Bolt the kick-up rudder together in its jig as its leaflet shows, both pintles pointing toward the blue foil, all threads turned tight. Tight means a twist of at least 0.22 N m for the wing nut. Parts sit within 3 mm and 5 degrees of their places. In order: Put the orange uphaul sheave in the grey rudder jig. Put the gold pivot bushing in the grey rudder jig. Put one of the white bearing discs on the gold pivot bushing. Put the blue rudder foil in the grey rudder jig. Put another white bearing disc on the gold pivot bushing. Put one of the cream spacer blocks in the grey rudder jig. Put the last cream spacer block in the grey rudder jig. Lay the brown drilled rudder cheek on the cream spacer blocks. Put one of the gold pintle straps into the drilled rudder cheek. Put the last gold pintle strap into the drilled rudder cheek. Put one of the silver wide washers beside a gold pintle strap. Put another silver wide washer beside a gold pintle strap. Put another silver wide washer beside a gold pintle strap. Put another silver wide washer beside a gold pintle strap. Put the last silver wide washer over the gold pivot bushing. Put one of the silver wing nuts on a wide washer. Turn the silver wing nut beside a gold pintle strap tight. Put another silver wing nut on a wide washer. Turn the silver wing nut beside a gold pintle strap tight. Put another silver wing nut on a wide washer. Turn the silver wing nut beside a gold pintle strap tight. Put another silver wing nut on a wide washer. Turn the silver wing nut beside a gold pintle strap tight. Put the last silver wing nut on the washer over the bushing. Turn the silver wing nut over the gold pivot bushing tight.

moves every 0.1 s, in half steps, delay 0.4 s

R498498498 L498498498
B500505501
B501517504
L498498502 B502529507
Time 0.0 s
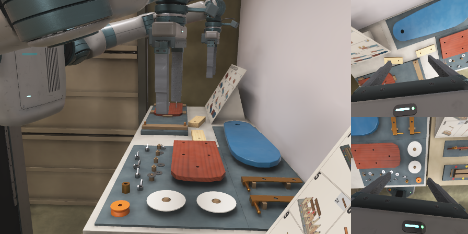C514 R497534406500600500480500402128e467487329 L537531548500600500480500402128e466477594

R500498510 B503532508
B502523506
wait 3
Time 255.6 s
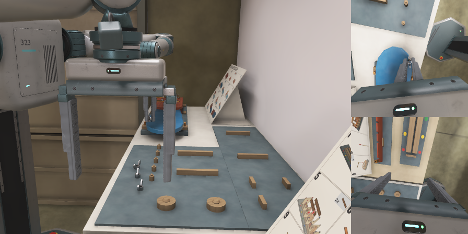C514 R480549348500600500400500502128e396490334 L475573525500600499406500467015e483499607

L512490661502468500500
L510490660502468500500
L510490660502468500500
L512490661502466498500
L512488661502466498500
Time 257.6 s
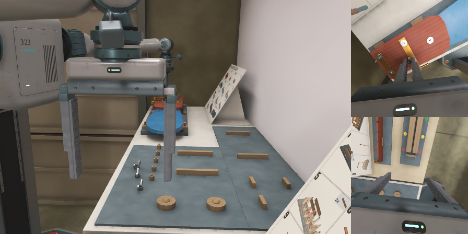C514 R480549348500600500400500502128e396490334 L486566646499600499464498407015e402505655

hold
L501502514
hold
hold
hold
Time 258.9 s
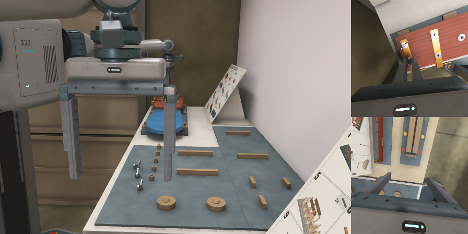C514 R480549348500600500400500502128e396490334 L488567669500600500480500402015e404504655

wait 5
L480498501
L466500505
L460506507
L466512505
L478518501
L488522500
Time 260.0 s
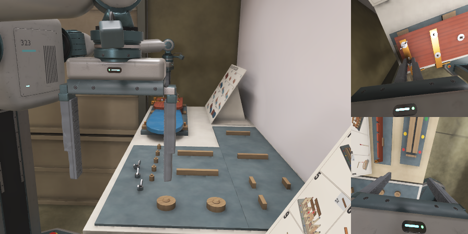C514 R480549348500600500400500502128e396490334 L488567668500600500480500402015e404504655

L494522498
L496520500
L496514500
L496510500500508500500
L498508500500546500500e506504500
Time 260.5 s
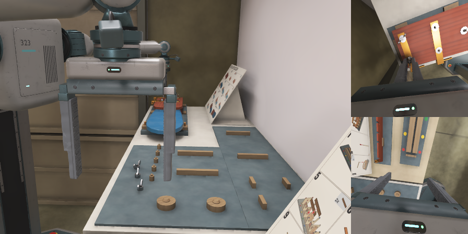C514 R480549348500600500400500502128e396490334 L483570669500600500480500402015e399505655

L498500500500590500500e506502500
L500498500500626500500
L500498500500644500500e506500500
L500498500500650500500
L500498500500646500500
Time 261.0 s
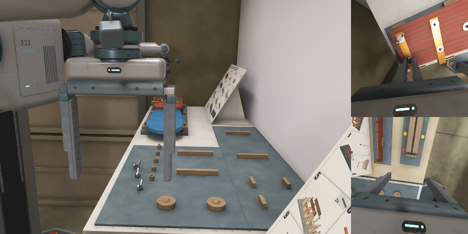C514 R480549348500600500400500502128e397490334 L482573669500600500470500405015e399505655

L500498500500610500500
hold
hold
hold
hold
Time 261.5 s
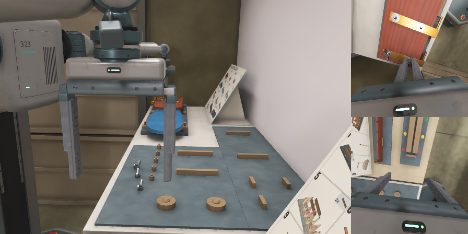C514 R480549348500600500400500502128e397491334 L482573669499600500406500466015e399505655

hold
L500498500500500498528
hold
hold
hold
hold
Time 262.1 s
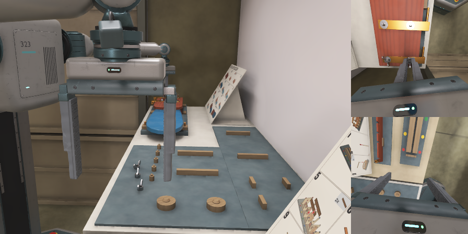C514 R480549348500600500400500502128e397491334 L482573669499600500401499485015e399504655

hold
L498498500500500500500
hold
L494496494
L483496467500496500500
L470496443500490500500
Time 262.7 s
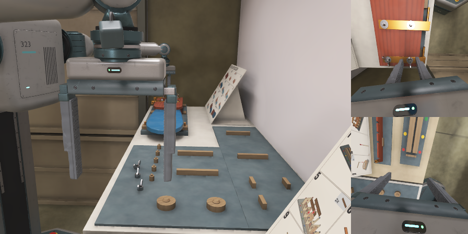C514 R480549348500600500400500502128e397491334 L483573669500600500401500485043e399504655

L456496442500486500500
L449496460500486500500
L446496492500486500500
L449498518500486500500e458506498
L456498542498484500500
L470498555498484500500
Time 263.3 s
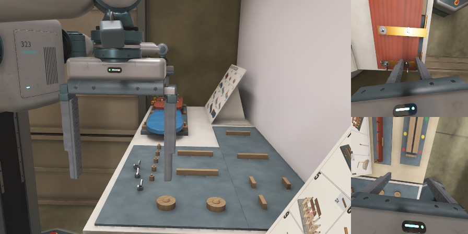C514 R480549348500600500400500502128e397491334 L480573663500600500402500482043e395504655

L490498560500484502500
L510500558500484502500
L533500539500484502500
L545500518502484500500
L552498490502484500500
